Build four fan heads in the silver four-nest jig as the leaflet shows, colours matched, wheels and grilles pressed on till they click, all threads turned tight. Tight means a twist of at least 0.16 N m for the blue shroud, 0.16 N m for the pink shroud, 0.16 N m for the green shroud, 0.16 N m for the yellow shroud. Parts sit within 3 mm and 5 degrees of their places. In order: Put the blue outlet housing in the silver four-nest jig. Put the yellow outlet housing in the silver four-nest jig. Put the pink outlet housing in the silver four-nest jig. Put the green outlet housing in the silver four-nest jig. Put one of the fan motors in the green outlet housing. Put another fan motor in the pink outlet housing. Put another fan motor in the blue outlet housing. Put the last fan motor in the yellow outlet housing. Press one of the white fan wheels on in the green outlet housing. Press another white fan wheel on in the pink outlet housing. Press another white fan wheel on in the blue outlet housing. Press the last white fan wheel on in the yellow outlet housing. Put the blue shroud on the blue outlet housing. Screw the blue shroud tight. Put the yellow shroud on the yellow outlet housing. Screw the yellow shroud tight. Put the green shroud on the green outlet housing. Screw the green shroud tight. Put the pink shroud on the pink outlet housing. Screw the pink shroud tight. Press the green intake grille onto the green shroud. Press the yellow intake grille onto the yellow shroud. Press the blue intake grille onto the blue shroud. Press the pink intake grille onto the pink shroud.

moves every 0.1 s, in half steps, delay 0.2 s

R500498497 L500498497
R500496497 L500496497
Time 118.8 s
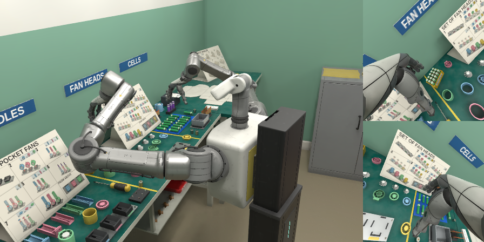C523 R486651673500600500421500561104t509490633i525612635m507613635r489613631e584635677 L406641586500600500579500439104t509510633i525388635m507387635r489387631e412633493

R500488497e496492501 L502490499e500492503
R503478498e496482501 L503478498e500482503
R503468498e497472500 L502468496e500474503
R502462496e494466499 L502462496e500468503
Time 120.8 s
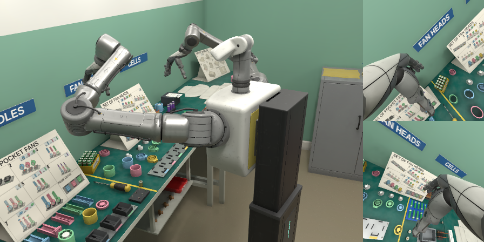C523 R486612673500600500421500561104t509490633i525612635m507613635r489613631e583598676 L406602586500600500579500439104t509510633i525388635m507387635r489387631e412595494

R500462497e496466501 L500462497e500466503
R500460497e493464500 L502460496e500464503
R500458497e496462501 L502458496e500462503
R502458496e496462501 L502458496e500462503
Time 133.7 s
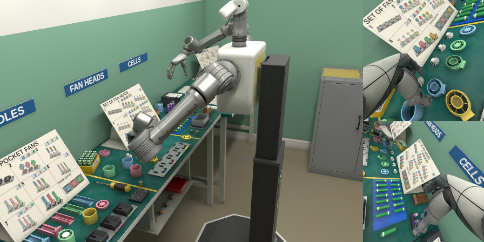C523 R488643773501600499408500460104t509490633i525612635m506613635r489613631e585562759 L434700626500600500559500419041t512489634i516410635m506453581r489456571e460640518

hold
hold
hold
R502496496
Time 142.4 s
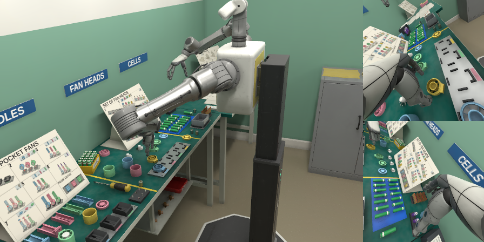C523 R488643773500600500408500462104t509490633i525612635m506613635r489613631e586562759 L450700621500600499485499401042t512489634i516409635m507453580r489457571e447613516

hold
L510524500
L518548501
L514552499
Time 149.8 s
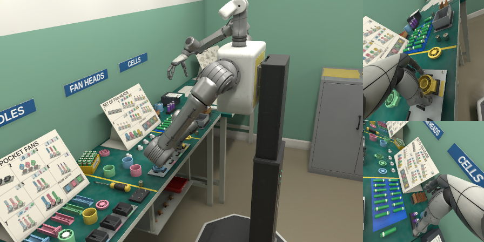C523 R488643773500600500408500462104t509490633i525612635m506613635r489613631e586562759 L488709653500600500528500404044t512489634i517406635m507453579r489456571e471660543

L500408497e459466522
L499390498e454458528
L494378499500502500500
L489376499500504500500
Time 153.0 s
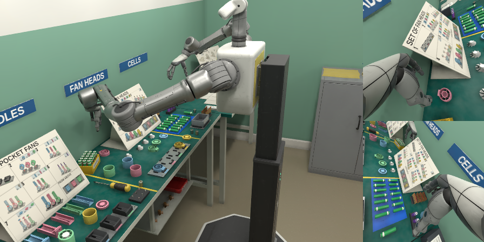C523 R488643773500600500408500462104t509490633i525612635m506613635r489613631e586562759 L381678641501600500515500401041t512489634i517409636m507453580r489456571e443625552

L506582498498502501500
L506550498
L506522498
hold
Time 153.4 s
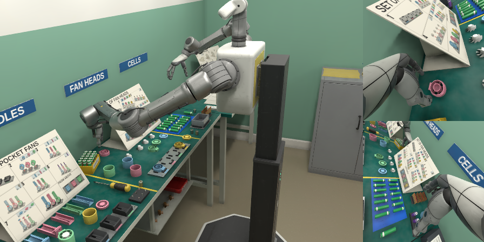C523 R488643773500600500408500462104t509490633i525612635m506613635r489613631e586562759 L381697640501600500514500401041t512489634i517409636m507453580r489456571e445631557

hold
hold
L511522501e503504510
L520544503
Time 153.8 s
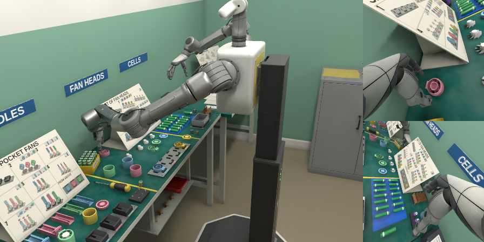C523 R488643773500600500408500462104t509490633i525612635m506613635r489613631e586562759 L381700640500600500514500401041t512489634i517409636m507453580r489456571e446632558

L516550501
L507544500
L504526499
hold
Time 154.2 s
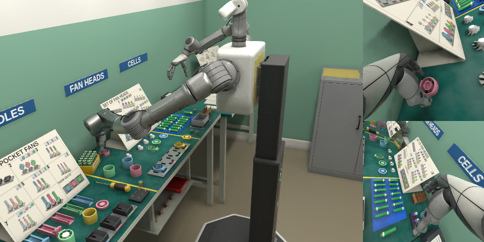C523 R488643773500600500408500462104t509490633i525612635m506613635r489613631e586562759 L384709641500600500514500401041t512489634i517409636m507453580r489456571e448636561

Li499500500
hold
Li500501500
Lt501497500i500505500
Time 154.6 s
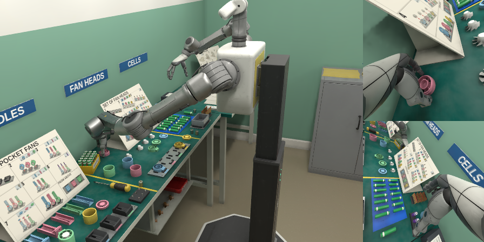C523 R488643773500600500408500462104t509490633i525612635m506613635r489613631e586562759 L384711641500600500514500401041t512489634i516409636m507453580r489456571e449636561

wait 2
Lt500497500i500505500
hold
Li500505500
Li500505500
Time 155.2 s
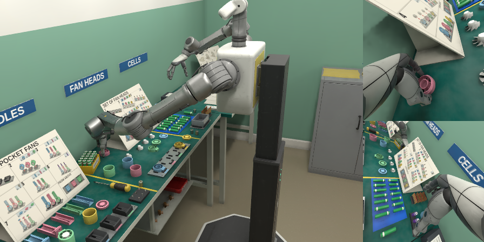C523 R488643773500600500408500462104t509490633i525612635m506613635r489613631e586562759 L384711641500600500514500401037t513485634i516412636m507453580r489456571e449636561

Lt500498500
Li500505500
Lt500498500i500505500
Lt500497500i500505500
Li500506500
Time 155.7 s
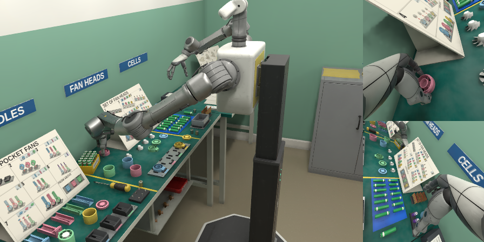C523 R488643773500600500408500462104t509490633i525612635m506613635r489613631e586562759 L384711641500600500514500401033t513483634i516414636m507453580r489456571e449636561

Lt500502500
Lt500496500i501507499m500500499
Lt501488499i502513498m500500497r500500497
L502496496t501482497i502518497m500500496
L503478498t501483497i502517497r500500497
L503454498500506500500t501482497i502518497m500500497r500500497
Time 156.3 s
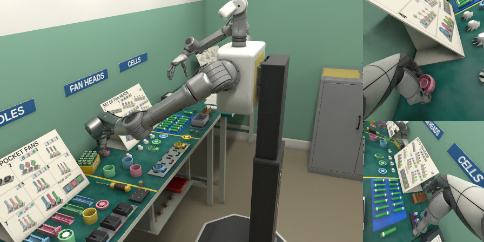C523 R488643773500600500408500462104t509490633i525612635m506613635r489613631e586562759 L384711641500600500514500401031t513482634i516416635m507453579r489456570e449636561

L508440494500530500500t501482497m500500497r500500497
L518436494500558500500t501482497m500500497r500500497
L530440490500576500500t501482497m500500497r500499497
L543448484500586497500t501482497m500500497r500499497
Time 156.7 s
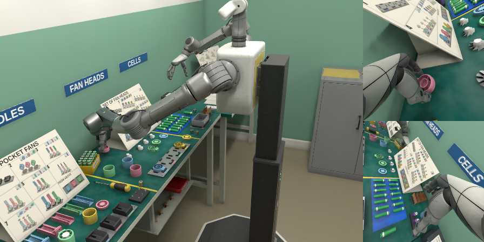C523 R488643773500600500408500462104t509490633i525612635m506613635r489613631e586562759 L385702641500600499498499400030t513481634i516417635m507453574r489456566e445631560

L553458480500590497500t501482497m500500497r500499497
L557466479500590497500t501482497m500500497
L561472478499590498500t501482497m500499498r500499498
L564476478498588497500t501482497m500499498r500498499e494474545
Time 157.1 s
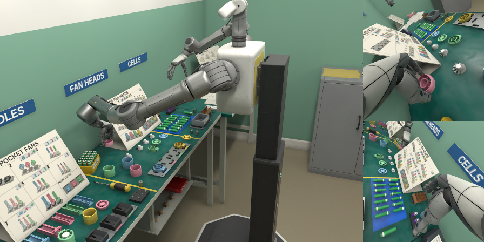C523 R488643773500600500408500462104t509490633i525612635m506613635r489613631e586562759 L393693638499600500446499416030t513481634i516417635m507453571r489455562e443625564

L564482476498588497500t502482497e495482539
L563482477498590497500t502482497e500486530
L566486477498590497500t502482497e499484518
L564488478499588498500t502482497e490468513
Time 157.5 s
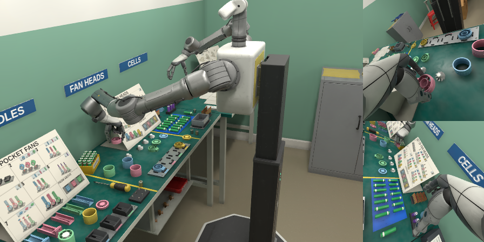C523 R488643773500600500408500462104t509490633i525612635m506613635r489613631e586562759 L406688633499600501405499468030t513481634i516417635m507452568r489453560e441621569

L563488477499588498500t502482497e482444509
L564490476498588497500t502482497e480430513
L564494476498588497500t502482497e483430518
L564494476499588498500t502482497e486436521
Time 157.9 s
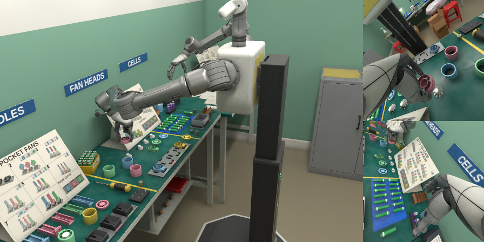C523 R488643773500600500408500462104t509490633i525612635m506613635r489613631e586562759 L419686629499600501406498534030t513481634i516417635m507452568r489453560e439614568

Re490496500 L566494474499588498500t502482497e491450517
L569496475498584497500t502482497e496472508
L585498470499556498500e498490494
L605502462499526498500
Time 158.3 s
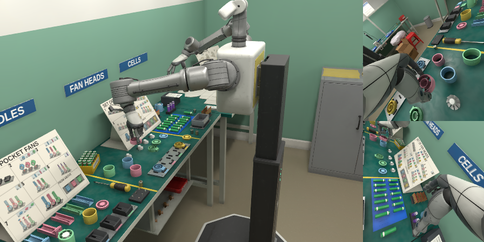C523 R489643773500600500408500462104t509490633i525612635m506613635r489613631e586561758 L433685624499600501447499585030t513481634i516417635m507452568r489453560e435600569

L614508461
L612520462499502498500
L600542469
L580562476
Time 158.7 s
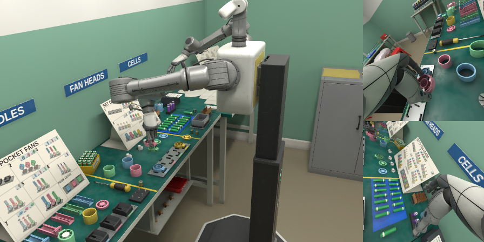C523 R488643773500600500408500462104t509490633i525612635m506613635r489613631e586561758 L454686617499600500473499596030t513481634i516417635m507452568r489453560e435600566

L549566485
L520554493
L505530496
hold
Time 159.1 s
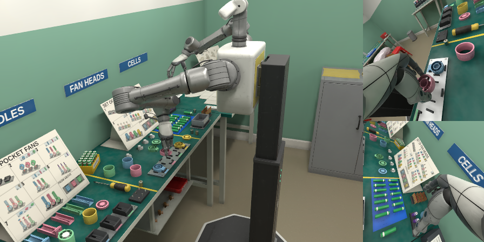C523 R489643773500600500408500462104t509490633i525612635m506613635r489613631e586561758 L471698612500600500473500596030t513481634i516417635m507452568r489453560e438611566

hold
L502498499
hold
L500500497
hold
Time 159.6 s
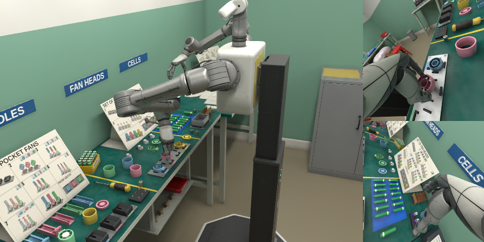C523 R488643773500600500408500462104t509490633i525612635m506613635r489613631e586561758 L472702612500600500473500596030t513481634i516417635m507452568r489453560e439614566

L500500497
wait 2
L498504504
L497508510
L498510507
